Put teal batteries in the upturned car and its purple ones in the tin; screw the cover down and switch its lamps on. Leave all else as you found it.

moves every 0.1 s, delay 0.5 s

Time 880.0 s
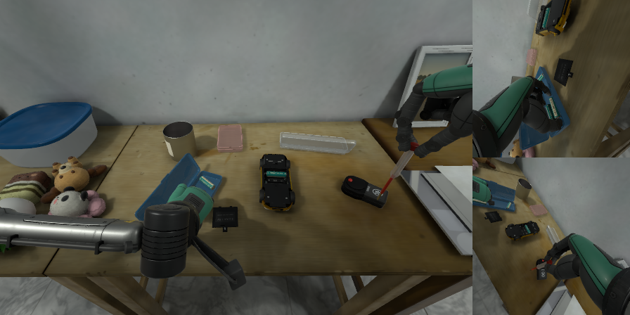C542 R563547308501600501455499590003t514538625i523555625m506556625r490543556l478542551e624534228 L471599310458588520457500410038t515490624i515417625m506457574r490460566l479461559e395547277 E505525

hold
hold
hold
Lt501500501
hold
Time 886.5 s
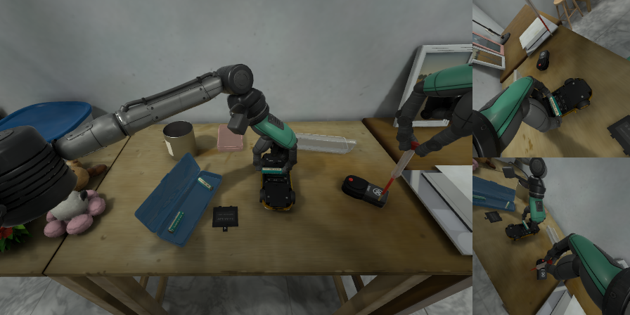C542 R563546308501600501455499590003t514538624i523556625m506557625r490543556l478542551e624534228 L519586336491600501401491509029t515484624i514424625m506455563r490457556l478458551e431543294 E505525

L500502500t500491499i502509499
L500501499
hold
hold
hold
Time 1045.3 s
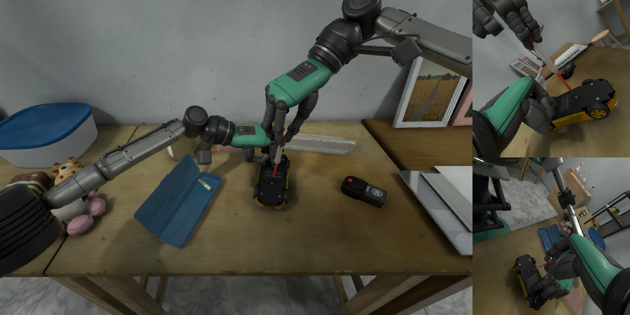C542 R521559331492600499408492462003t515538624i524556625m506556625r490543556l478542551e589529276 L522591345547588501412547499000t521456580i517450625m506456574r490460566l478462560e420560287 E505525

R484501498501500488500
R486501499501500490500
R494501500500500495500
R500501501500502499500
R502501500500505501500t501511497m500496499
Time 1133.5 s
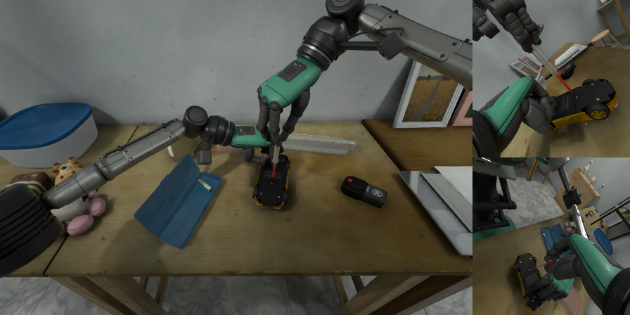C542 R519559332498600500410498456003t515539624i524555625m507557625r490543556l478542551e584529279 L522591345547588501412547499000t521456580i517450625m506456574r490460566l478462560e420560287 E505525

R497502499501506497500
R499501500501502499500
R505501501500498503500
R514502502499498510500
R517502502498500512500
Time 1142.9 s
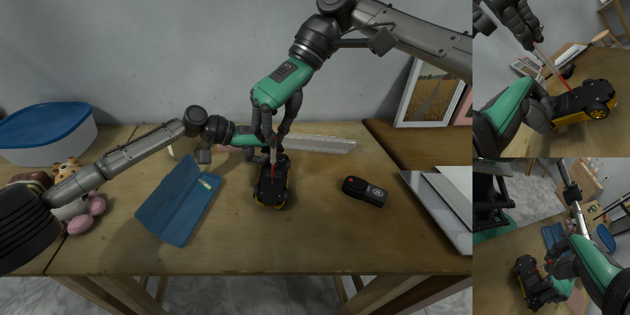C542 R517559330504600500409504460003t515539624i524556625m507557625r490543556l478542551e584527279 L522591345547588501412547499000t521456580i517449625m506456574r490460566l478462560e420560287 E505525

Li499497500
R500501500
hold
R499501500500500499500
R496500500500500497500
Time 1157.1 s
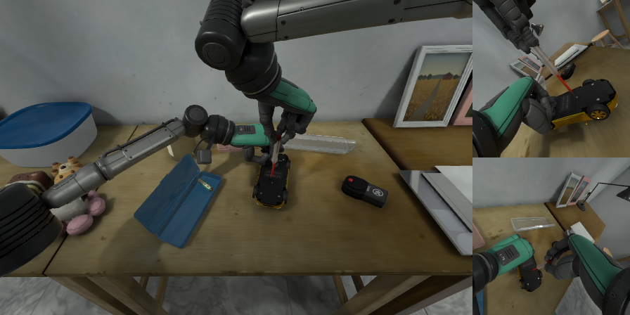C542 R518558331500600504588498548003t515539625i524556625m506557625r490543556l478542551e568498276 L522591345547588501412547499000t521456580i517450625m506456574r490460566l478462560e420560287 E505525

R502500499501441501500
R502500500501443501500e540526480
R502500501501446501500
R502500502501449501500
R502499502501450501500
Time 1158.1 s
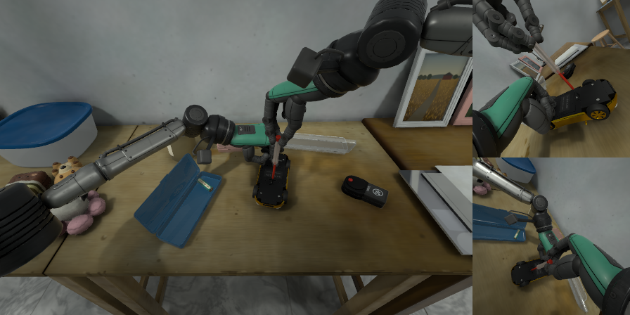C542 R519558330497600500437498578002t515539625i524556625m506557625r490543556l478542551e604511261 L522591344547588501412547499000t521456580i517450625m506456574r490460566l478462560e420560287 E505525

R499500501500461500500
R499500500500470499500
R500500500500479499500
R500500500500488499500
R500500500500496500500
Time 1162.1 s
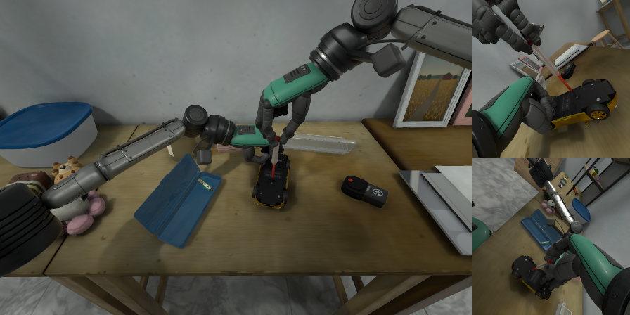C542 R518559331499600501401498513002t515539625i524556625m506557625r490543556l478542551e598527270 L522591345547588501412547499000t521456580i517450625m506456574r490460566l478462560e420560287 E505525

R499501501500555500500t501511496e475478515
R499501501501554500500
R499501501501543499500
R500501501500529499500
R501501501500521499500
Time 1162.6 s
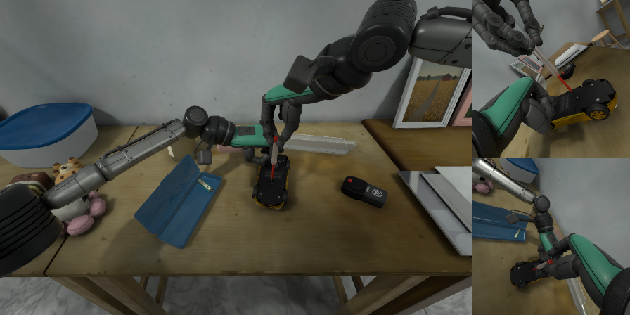C542 R518559331499600501449498586002t515539625i524556625m506557625r490543556l478542551e603517264 L522591345547588501412547499000t521456580i517450625m506456574r490460566l478462560e420560287 E505525

R501501501500518499500
R499501500500518499500e483493507
R499501500499519500500
R499501500499528500500
R500502501499538500500e464494512
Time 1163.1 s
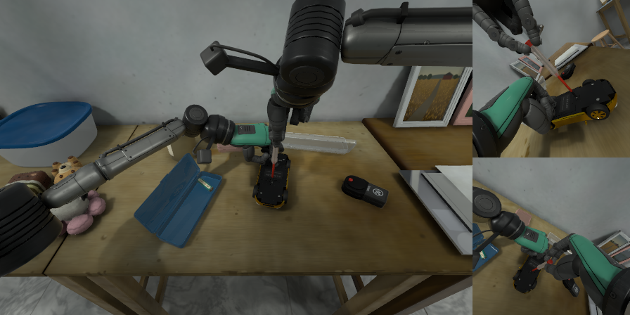C542 R517559331499600503525497597002t515539624i524555625m506557625r490543556l478542551e591509271 L522591344547588501412547499000t521456580i517450625m506456574r490460566l478462560e420560287 E505525

R499501501499540499500e460482507
R500501500500535499500e462476501
R500501500500527499500e469481499
R500501500500520500500
R500501500499511500500e488497501
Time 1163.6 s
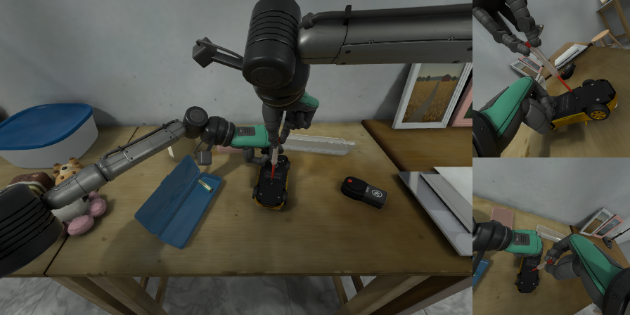C542 R518560332500600503558497582002t515539624i524555625m506557625r490543556l478542551e582508276 L522592345547588501412547499000t521456580i517450625m506456574r490460566l478462560e420561287 E505525

hold
R500501500
R500501500500500500500
hold
hold
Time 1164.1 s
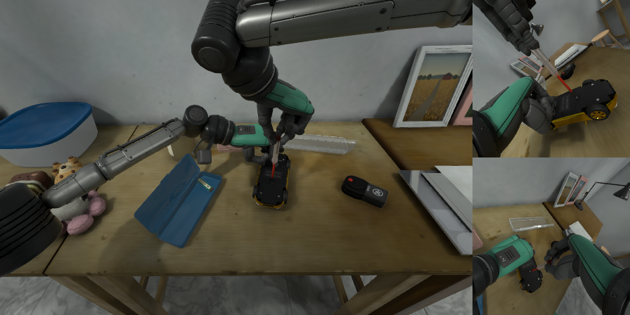C542 R517559332502600504592497540002t515539624i524555625m506557625r490543556l478542551e566500277 L522591345547588501412547499000t521456580i517450625m506456574r490460566l478462560e420560287 E505525

R500499500
R500498500499498500500
R499497500499493500500
R499497500500485500500
R500498499500476500500
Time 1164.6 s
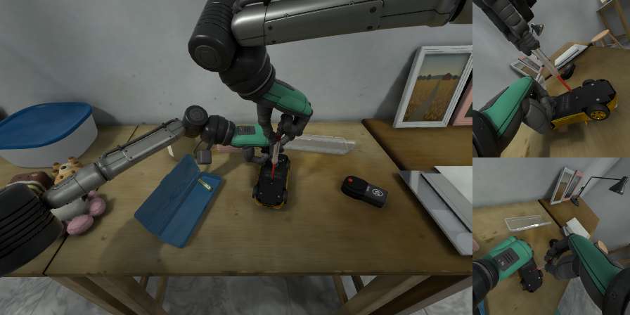C542 R518559332502600504593497536002t515539624i524555625m506557625r490543556l478542551e565499277 L522591345547588501412547499000t521456580i517450625m506456574r490460566l478462560e420560287 E505525

R501500499500468500500e527495490
R501500499500459500500 Li499497500
R501500499500452501500
R501500499500445501500e552509479
R502500499500441500500
R502499498501440500500
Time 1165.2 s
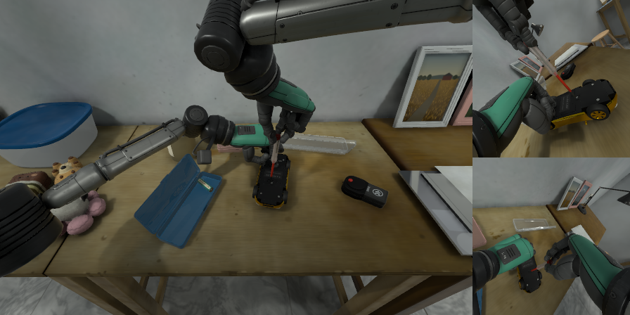C542 R517558331501600503585497553002t515539624i524555625m506557625r490543556l478542551e569498276 L522591345547588501412547499000t521456580i517450625m506456574r490460566l478462560e420560287 E505525

R502500499501441501500e543526479 Li499496500
R502500500501445501500t503511497m500494497
R502499501501448501500
R502500501500450501500
R501500502500451500500e501536511
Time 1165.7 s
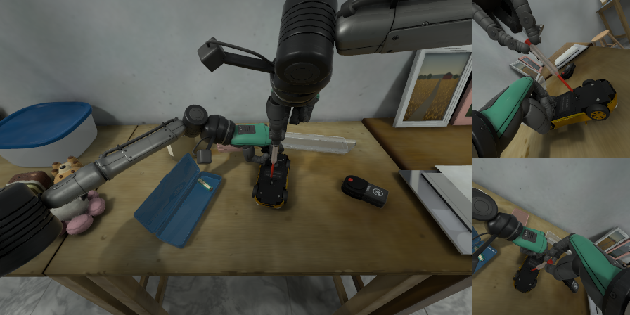C542 R517558331499600503516498599002t515539624i524555625m506557625r490543556l478542551e591501267 L522591344547588501412547499000t521456580i517450625m506456574r490460566l478462560e420560287 E505525

R501500502500451500500e492539518
R502501502500450500500
R501501501500449500500
R500500501500453500500
R500500501500460500500
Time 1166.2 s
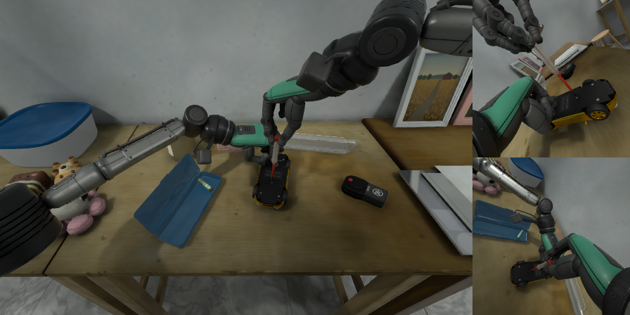C542 R518558330498600502429497571003t516538625i524555625m507556625r490543556l478542551e604513261 L522591344547588501412547499000t521456580i517449625m506456574r490460566l478462560e420560287 E505525

R500500501500470500500e474500517
R500500500500478499500
R500500500500488499500
hold
hold
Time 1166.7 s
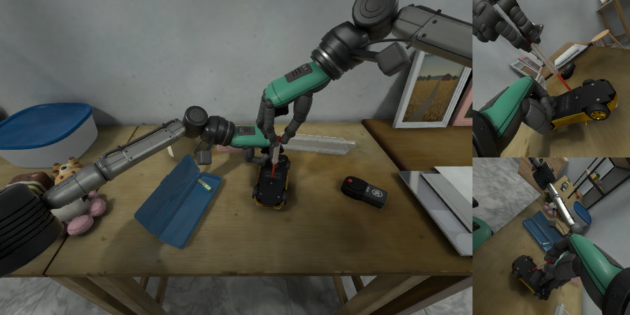C542 R519559331497600501400497493003t516538625i524555625m507556625r490543556l478542551e595527272 L522591345547588501412547499000t521456580i517449625m506456574r490460566l478462560e420560287 E505525

R500500500499498500500t501511496
R500500500500497500500
R500500500500497500500 Li500497500
R501500500500498499500
hold
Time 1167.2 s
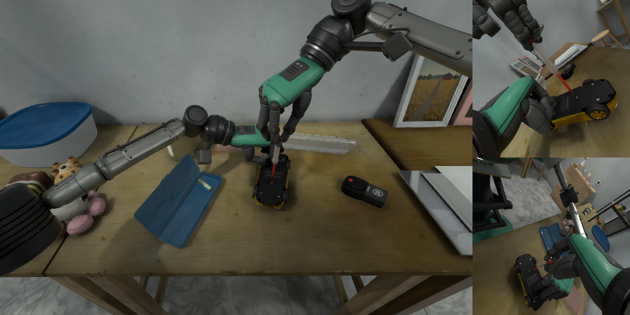C542 R519558331497600500408498461003t516538625i524555625m507556625r490543556l478542551e587527277 L522591344547588501412547499000t521456580i517449625m506456574r490460566l478462560e420560287 E505525

hold
Li499497500
Li499497500
Li499497500
hold
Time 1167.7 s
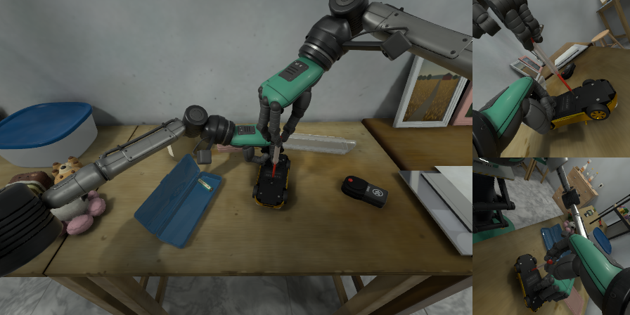C542 R519558331498600499410498457003t515538625i524555625m507556625r490543556l478542551e586527278 L522591345547588501412547499000t521456580i517450625m506456574r490460566l478462560e420560287 E505525

hold
R499500500
hold
R499500500
hold
hold
R499499499
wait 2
R500500500
R500501500
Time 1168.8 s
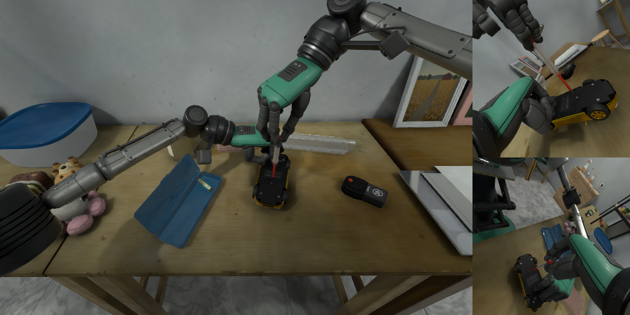C542 R519559331498600499410498457003t515538625i524555625m507556625r490543556l478542551e586527278 L522591345547588501412547499000t521456580i517450625m506456574r490460566l478462560e420560287 E505525

R500502500
hold
R500501501
hold
R500501500
hold
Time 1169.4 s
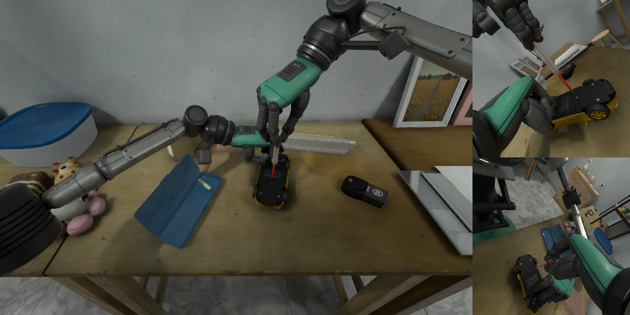C542 R519559331498600499410498457003t515538625i524555625m507556625r490543556l478542551e586527278 L522591345547588501412547499000t521456580i517450625m506456574r490460566l478462560e420560287 E505525

hold
hold
R496501500500500497500
R492501500501500494500
R492501500501497495500
R497501500500495498500
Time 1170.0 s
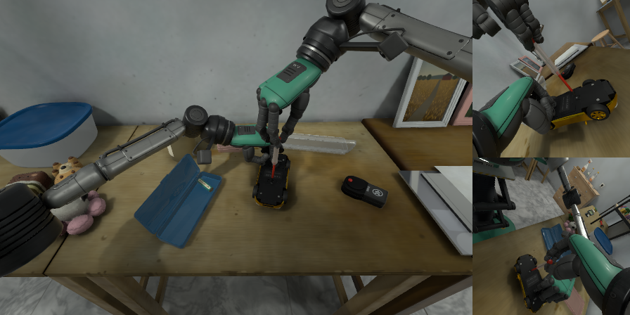C542 R519559331498600499410498457003t515538625i524555625m507556625r490543556l478542551e586527278 L522591345547588501412547499000t521456580i517450625m506456574r490460566l478462560e420560287 E505525

hold
R502501501500498501500
R509501501500499506500t500512496m500496498
R516501502499501512500
R514501502499506510500e521508490
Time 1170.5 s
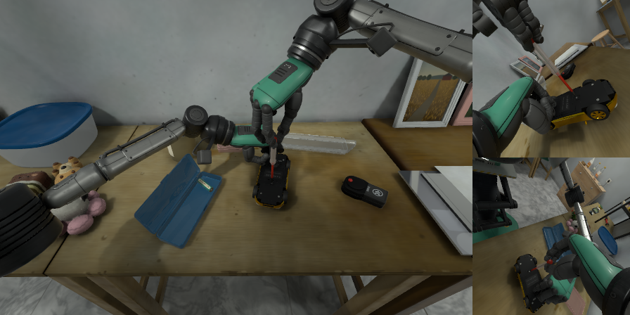C542 R516559331504600500411503455002t515538624i524555625m507556625r490543556l478542551e583526279 L522591345547588501412547499000t521456580i517450625m506456574r490460566l478462560e420560287 E505525

R507501501499509505500e516502492
R501501500499508501500
R498501500500504499500
R491501499501501493500
R484501499501499488500
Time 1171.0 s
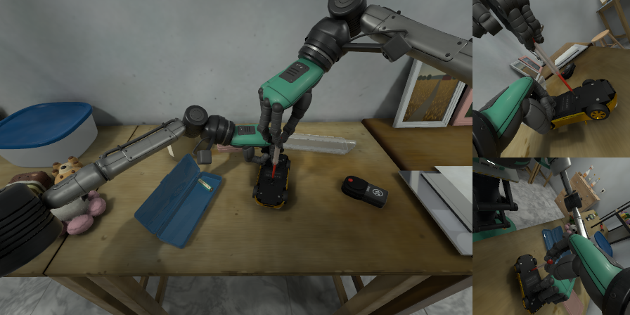C542 R520559331494600499412494454003t515539624i524555625m507557625r490543556l478542551e585528278 L522591345547588501412547499000t521456580i517450625m506456574r490460566l478462560e420560287 E505525

R486501500500494490500
R493501501500491495500
R499501501500493499500
R502501500500496501500
R510501501499499507500
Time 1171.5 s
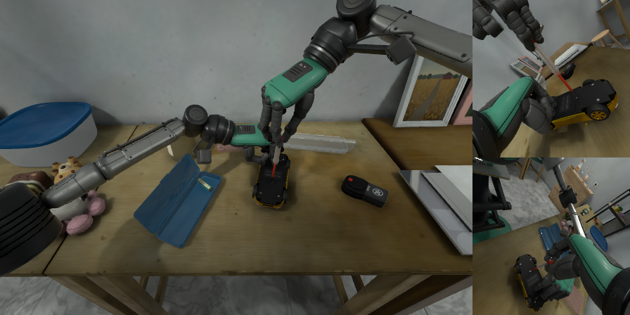C542 R519559331497600500408497461003t515539624i524555625m507557625r490543556l478542551e588528277 L522591344547588501412547499000t521456580i517450625m506456574r490460566l478462560e420560287 E505525

R517501502499501512500
R515501502499506510500
R506501500499509505500
R500501500500508501500t502511496m499494498
R498501500500504499500e503496498
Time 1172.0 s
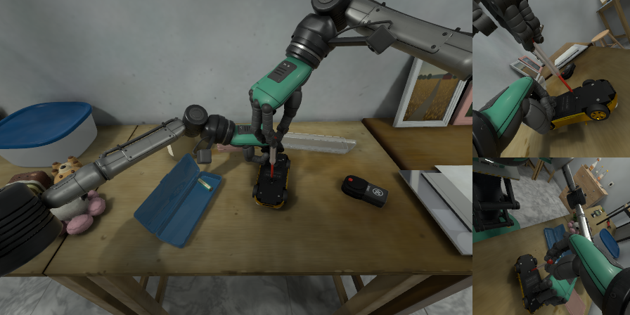C542 R517559331503600500412502452003t515539624i524555625m507557625r490543556l478542551e582526280 L522591344547588501412547499000t521456580i517450625m506456574r490460566l478462560e420560287 E505525

R491501499501501493500
R484500499501499488500
R486501499501497490500
R495501501500495496500
R505501501499496503500
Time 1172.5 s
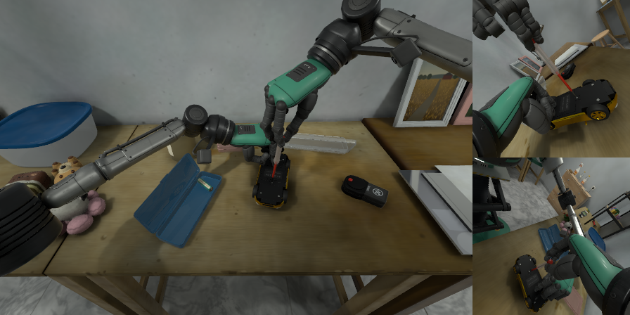C542 R520559331492600499408492461002t515539624i524555625m506557625r490543556l478542551e589529276 L522591344547588501412547499000t521456580i517450625m506456574r490460566l478462560e420560287 E505525

R509501501499498506500
R508500501500500505500
hold
R500500500
hold
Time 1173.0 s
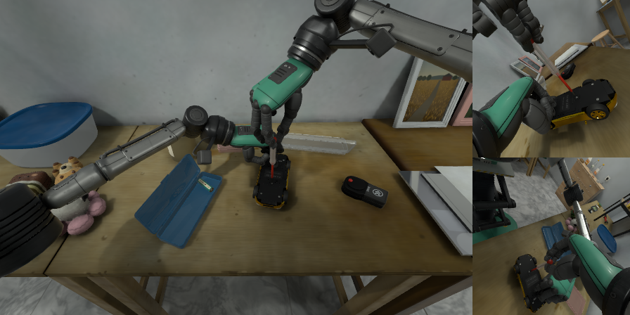C542 R517559331504600500410503457002t515539624i524555625m506556625r490543556l478542551e584526279 L522591345547588501412547499000t521456580i517449625m506456574r490460566l478462560e421560287 E505525

hold
R500501500
R500502500
R500502500500502500500
R500502500500505500500
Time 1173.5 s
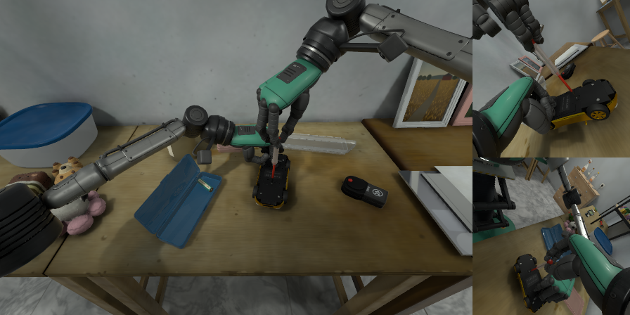C542 R519559331498600500410498457002t515538624i524555625m506556625r490543556l478542551e586527278 L522591345547588501412547499000t521456580i517450625m506456574r490460566l478462560e420560287 E505525

R500502500500508500500 Li499496500
R500502500500511500500
R500502500500514500500
R500502500499517500500e515497491
R500502500499519501500
R500501500500520501500
R500502500500520500500
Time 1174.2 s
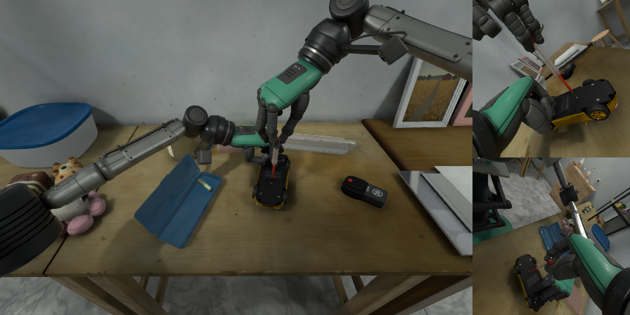C542 R518559331498600500407498464002t515539624i524555625m506556625r490543556l478542551e587528277 L522591345547588501412547499000t521456580i517450625m506456574r490460566l478462560e420560287 E505525

R500501500500520500500
R500501500500516500500
R500500501500493500500 L500500500
Li500497500
Rt504512496i498495498m500494497
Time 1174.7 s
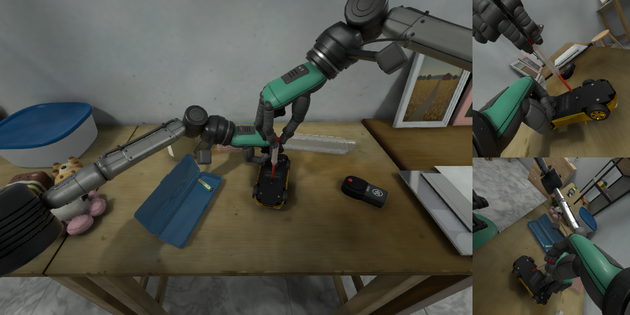C542 R518559331498600500400498494002t514538624i524555625m506557625r490543556l478542551e594527273 L522591345547588501412547499000t521456580i517449625m506456574r490460566l478462560e420560287 E505525

hold
hold
Li499497500
R500501500
L500501500
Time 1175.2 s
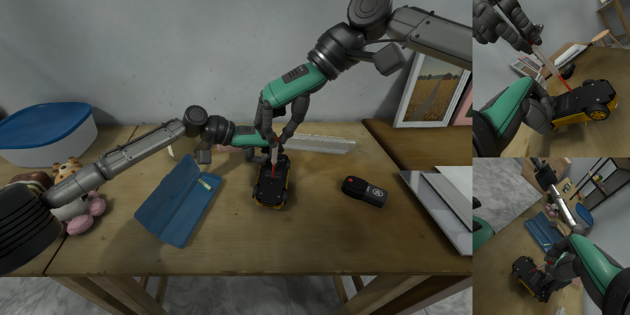C542 R518559331498600500400498498002t514538624i524555625m506557625r490543556l478542551e596527272 L522591344547588501412547499000t521456580i517450625m506456574r490460566l478462560e420560287 E505525

R500502500 L500502500
hold
R500502500 L500503501
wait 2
L500502500
hold
Rt504514496i499493498m500493497
Rt505520492i498490496m499490495
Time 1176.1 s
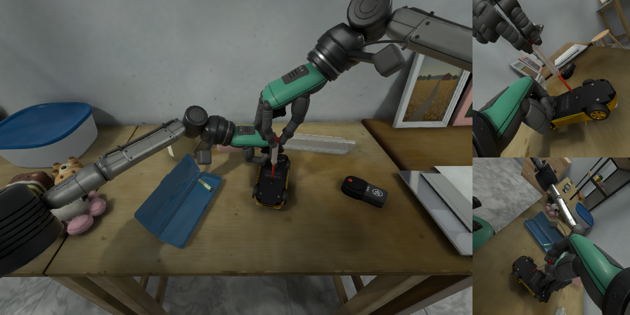C542 R518559331498600500400498498003t514538624i523555625m506557625r490543556l478542551e596527272 L522591345547588501412547499000t521456580i517450625m506456574r490460566l478462560e420560287 E505525

Rt505521492
Ri497490496
Rm500489495
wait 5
R501503501
hold
R501503501500502500500
R500503501499505500500
R500503501499508500500
R501503502499510501500
R501503501499513501500e509497493
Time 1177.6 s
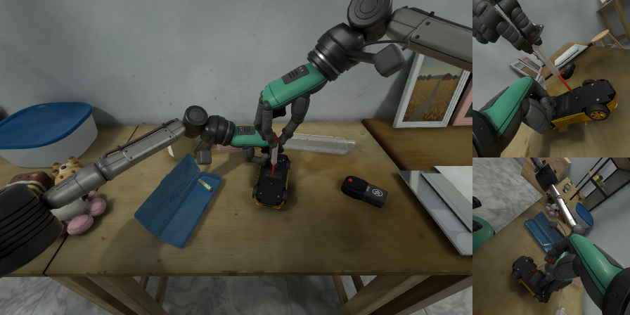C542 R518559331498600500400498498002t515539624i523555625m506557625r490543556l478542551e596527272 L522591345547588501412547499000t521456580i517450625m506456574r490460566l478462560e420560287 E505525

R502503501499515501500
R502503501499515501500
R502503501499513501500
R501503501499510501500
R500503501499507500500
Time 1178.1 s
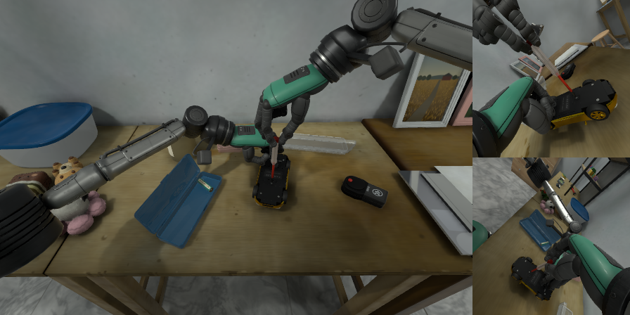C542 R518559331496600500400496509002t514539624i523555625m506557625r490543556l478542551e597527271 L522591345547588501412547499000t521456580i517450625m506456574r490460566l478462560e420560287 E505525

hold
hold
hold
R501503501500498500500
R501503501500495500500
